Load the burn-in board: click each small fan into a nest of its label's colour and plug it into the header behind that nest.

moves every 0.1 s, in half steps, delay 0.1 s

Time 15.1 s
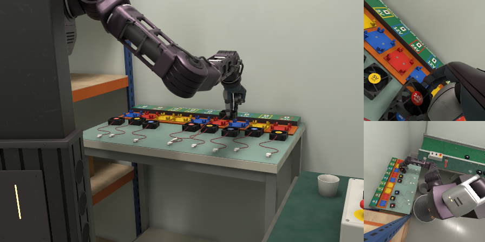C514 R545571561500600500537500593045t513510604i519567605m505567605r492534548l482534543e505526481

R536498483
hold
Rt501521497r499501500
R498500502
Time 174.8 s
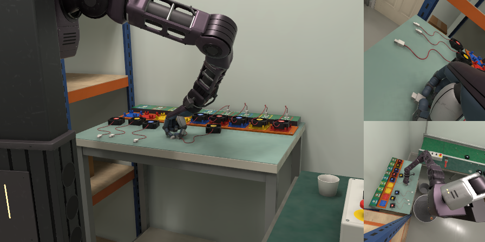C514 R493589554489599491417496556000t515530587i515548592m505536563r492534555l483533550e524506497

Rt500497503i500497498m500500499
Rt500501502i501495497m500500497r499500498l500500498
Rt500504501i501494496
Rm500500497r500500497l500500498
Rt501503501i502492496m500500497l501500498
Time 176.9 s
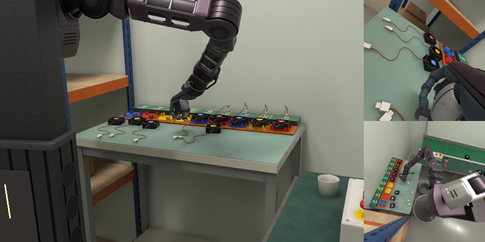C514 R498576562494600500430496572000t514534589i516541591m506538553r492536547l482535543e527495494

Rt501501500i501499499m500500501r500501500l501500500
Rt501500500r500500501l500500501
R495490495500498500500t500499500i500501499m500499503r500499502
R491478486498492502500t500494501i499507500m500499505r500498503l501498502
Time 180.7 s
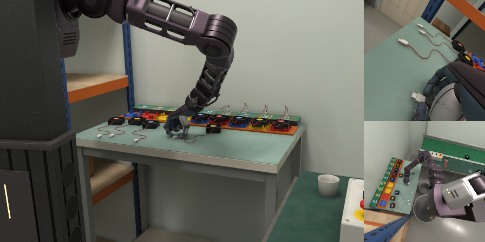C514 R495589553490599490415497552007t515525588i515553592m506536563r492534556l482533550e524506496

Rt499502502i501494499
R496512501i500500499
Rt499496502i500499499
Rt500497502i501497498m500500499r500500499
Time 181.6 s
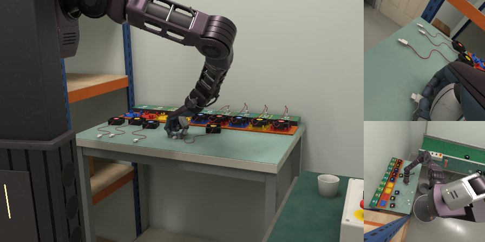C514 R494589554490599491415496552000t515531586i516547591m506536559r492534553l482533547e524507497

Rt500502502i501493497m500500497r500500498
R500508498t500502502i501492497r500500498l501501498
Rt500502502m500500497r500500498
hold
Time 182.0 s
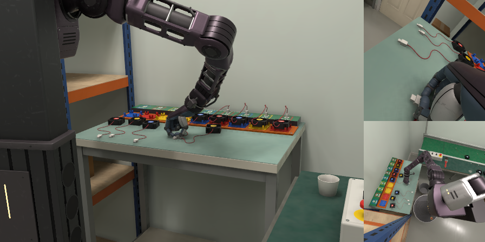C514 R494589554490599491415496552000t515534586i516545591m506537555r492534550l483534545e524507497

Ri501493496r500501498l500500499
Rt500501501i501492496m500501499
R502502498
R502492498
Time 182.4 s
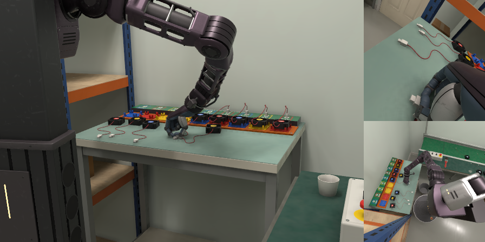C514 R494589554490599491415496552000t515535586i516545591m506537554r492534548l482534544e524507497

R505474503500504498500i502492496m500501499r500501499l500501499
R507452514505514497500t500503500i501493496
R511440525509524496500i501493496
R517446536511530494500t501505499r499501499
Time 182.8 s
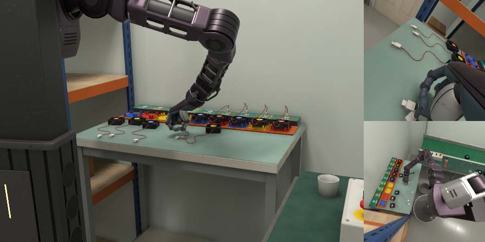C514 R496582556491599494419496559000t515533589i519541590m506538553r492535548l482535543e526500495

R523458546512534490500t501506498
R525474546512534490500i501494496
R514488529
R504496511502508498500t501505498i501495497m500500499r500501499l500501499
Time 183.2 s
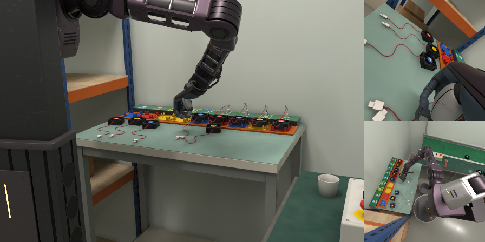C514 R501576564496600503432495574000t514533589i516541591m506538553r491536547l482535543e527495494

Rt501500500i501499499
Rm500499502r500500501l500500501
R496498499i500499499m500499503r500499502l501499502
R494488491498494502500t500498501i499502500m500499504r500498502l501498502
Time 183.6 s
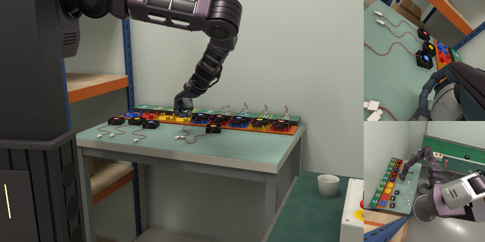C514 R501575564496600503433495574000t515533589i517542591m506537554r491536548l482535543e527495494

R489478482495486503500t499492501i498509500m499500505r500499502l501498503
R488480479493478505500t499489501i498514500m499500505r500500504l500499503
R487492481492472509500t500490501i498513500m500501504r500499504
R491518486490468508500m500500502r500500502l500500502
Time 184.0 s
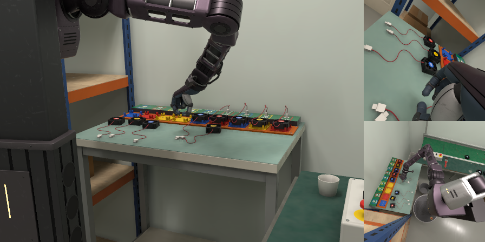C514 R499572560493600498424496565011t514523590i515555591m505537560r492535552l482533547e527493494

R492542490488468508500t500498500m500499503r500500502
R492552490491476504500i500500501r500500502l500500501
R492548490493484503500i500499500l500500501
R493528493l500500501
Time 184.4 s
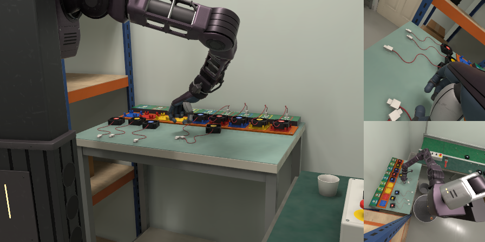C514 R498581558490599490414496551013t514521590i514558592m505536562r492534554l482533548e525504497

R495512497r500500501l500500501
hold
Rl501500501
hold
R499502496t500501500i500499500
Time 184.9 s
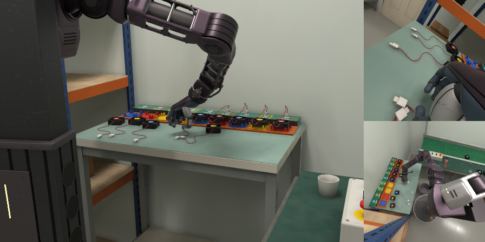C514 R497583557490599490414496550013t514521590i514557591m505536562r492534555l482533549e524505497

R496508487500498500500t501504499i501496499m500500499r500500499
R494516480t500501500i500499500m500501500r500499500
R492522478500498500500t500504499i500497499m500500499
R493524482t500499500i500499500m500500501
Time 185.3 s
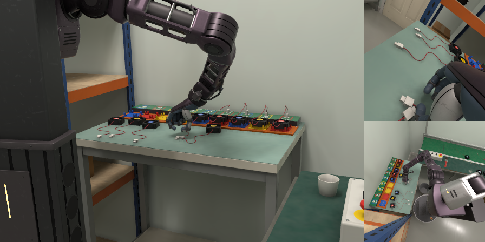C514 R497586554490599490413496549010t514524590i515555591m505537562r492534555l482533550e524505496

R494518489t500502499i500496499m500500499r500500499
R497512495t500499500i500499500m500500501r500500501
Rt500500501i500501501r500500501
hold
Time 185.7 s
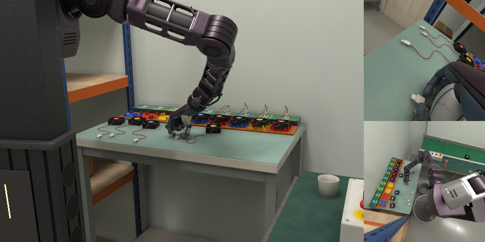C514 R496588553490599490413496549008t514524589i515553591m505536562r492533555l482533550e524507496

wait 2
R498502502
R499504504
R500508502t500499501
R498512502
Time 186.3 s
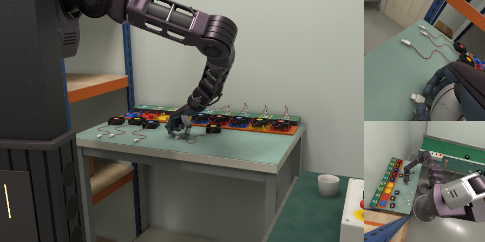C514 R496589553490599490413496549008t515525590i515554592m505536563r492533556l482533550e524507496

R498512502t500498502
Rt499498503
Rt499497503
hold
Rt498497504
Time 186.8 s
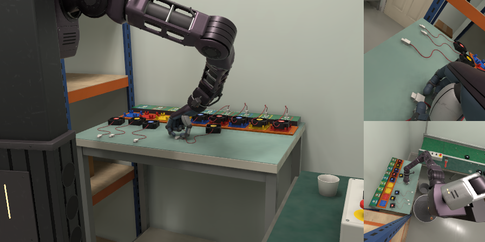C514 R497589553490599490413497549008t516525589i515554592m505536563r492533556l482533550e524507496

Rt499503503i501495500
R496512499t499503502i500495500
Ri500495500
Rt499502502i500499500
R496512501
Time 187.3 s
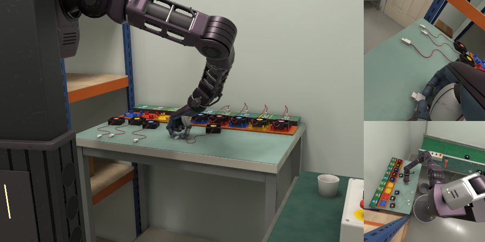C514 R496589553490599490413497549001t515529588i515550592m505536563r492533556l482533550e524507496

Rt499495502i500499499
Rt500497502i501496498m500500499r500500499
Rt500498502i501495498m500500498r500500498l500500498
Rm500500497r500500497
Rt500499502i501495498m500500497l500500498
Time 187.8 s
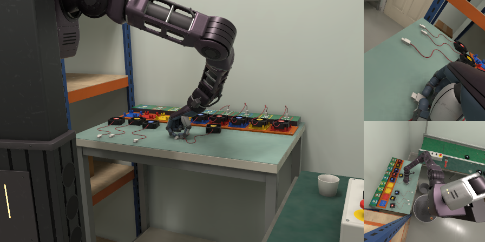C514 R496589553490599490413496549000t515531586i516549591m505536561r492533554l482533548e523508496

Rt500500502i501494498m500500497r500500498l500500498
Rt500501502m500500497r500500498
Rt500501502i501493497r500500498l500500498
Rt500502502i501493497m500500497r500500498
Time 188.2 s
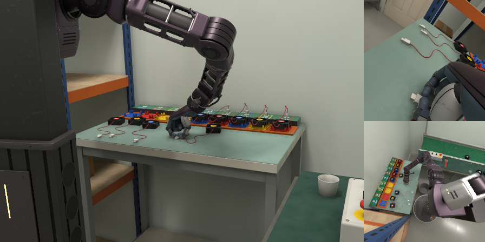C514 R496589553490599490413496549000t516533586i516547591m505536557r492533551l482533546e523508496

Rt500502501i501492496r500500498l501501498
hold
Rt500501501m500501498r500501498l500501498
hold
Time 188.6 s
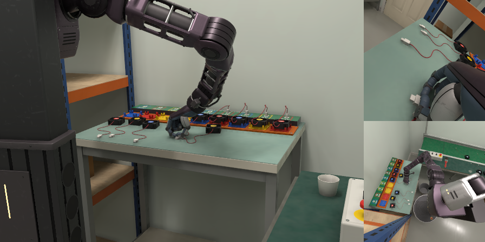C514 R496589553490599490413496549000t516535586i517546591m505537554r492533549l482534544e523508496

R502502498
R502490498
R503472505502506498500t500501501i500493497m500501499r500501499
R505450513507514497500t500503500l500501499
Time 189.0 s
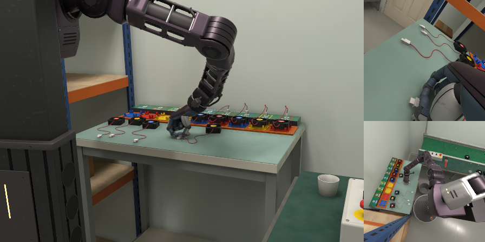C514 R497587553490599490413496550000t515534587i517543590m505538553r492534548l482535543e524506496

R511442525509524496500i500494498
R517448536511530494500t500505499i501494497r499501499
R521460545512536492500
R523472548512534490500t500506498i501493496
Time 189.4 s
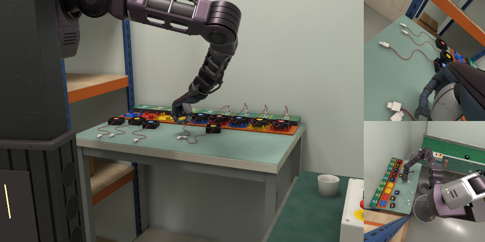C514 R500577560493600499425495566000t515534589i517542591m505538552r491536547l482536542e526497494

R514486529507522493500t501506498r500501500
Rt500502500i499497499m500500499r500501499
Rt500501500i499498499m500499501r500500501l500499501
R498500502i500499499m500499503r500499502l501499502
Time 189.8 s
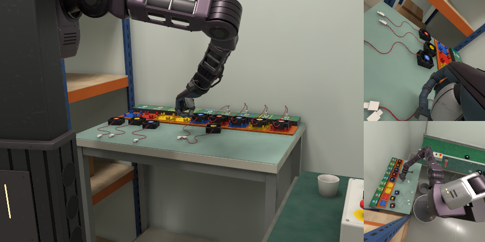C514 R502575564496600503431495572000t515534590i516542592m505538552r491536547l481535542e527495494

R498498502m500499504r500499503l501499503e497508493
Rt500501499e495516487
Ri500498498m500500502r500500502e493524486
Re489532482
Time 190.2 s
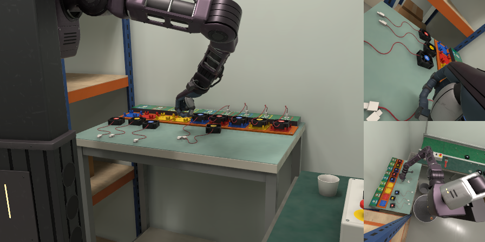C514 R502575564496600503431495572000t514534589i517543592m505537556r491535550l482534545e526498492

Rt500501500e486540479
Re480548476
Rl500499501e475556474
Re468566475
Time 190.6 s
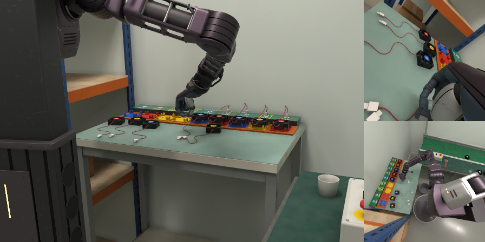C514 R502575564496600503431495572000t514534589i516543592m505537557r491535550l482534546e522507487

Re462572478
Re455576483
Re459562490
hold
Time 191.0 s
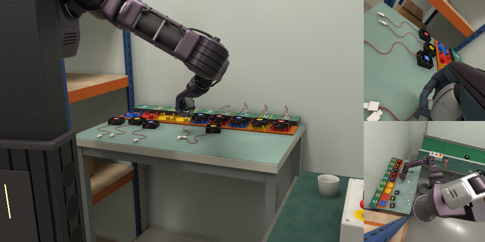C514 R502575564496600503431495572000t514534589i516543592m505537557r491535551l482533546e514521483

hold
hold
R498502498500508500500t501500500m500500501
R499504494500518500500t500497501i500503500m500500502r500500501l501500501
R498506489500528500500t500491502i499510500m500499503r500498503l501500503
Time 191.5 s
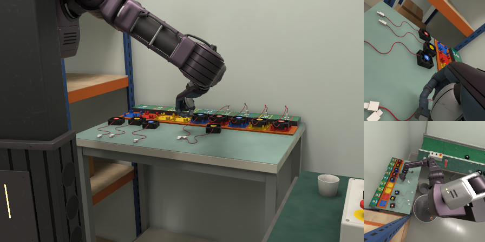C514 R502576564496600503434495575000t515533589i516543592m505537557r491535551l482533546e513522482

R496506487500534500500t499490501i498512500m500500505r500499503
R496508487500538500500t500493500m500500504r500499503l500499502
R498508489500540498500t500497500l500500501
R498506491500542498500l500500501
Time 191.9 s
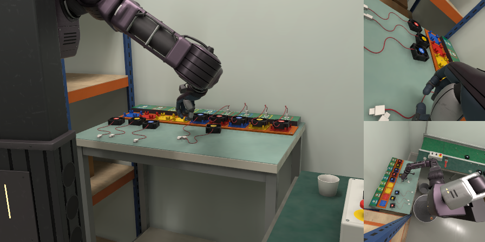C514 R502577561497600504453495588009t514524590i515555592m505537562r492534554l482533549e510523475

R498506491500542500500r500500501e461528470
R498506491500540500500e455536472
R498508491498540500500
R498506491498542500500
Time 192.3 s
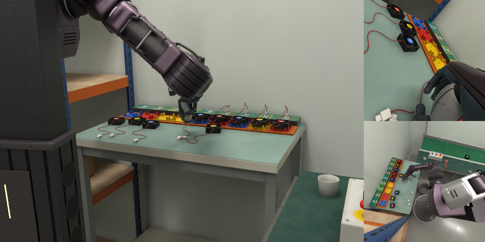C514 R502578559498600505480495598010t514524591i514555592m505537563r492534555l482533550e501529469

R497506493500542500500
R497506493500540498500
R497506493500540498500
R497508493498540500500
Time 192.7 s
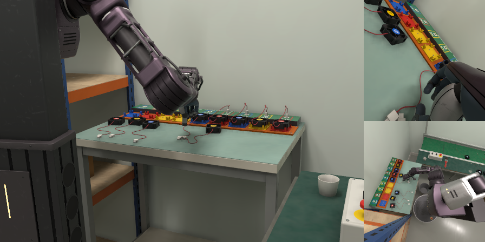C514 R502580557500600505509495599010t514524591i514555592m505537563r492534555l482533550e489537466

R497508493498540500500
R499508494498540500500
R499508494500542498500
R499508494500542498500
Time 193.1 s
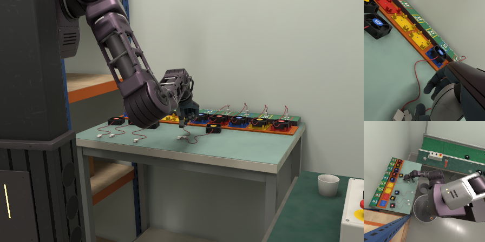C514 R502581556501600504537496593010t514524591i514555592m505537563r492534555l482533550e476545468

R497508493500540500500
R498510491498540500500
R498512491498540500500e460514514
R498512491498536500500e480506506
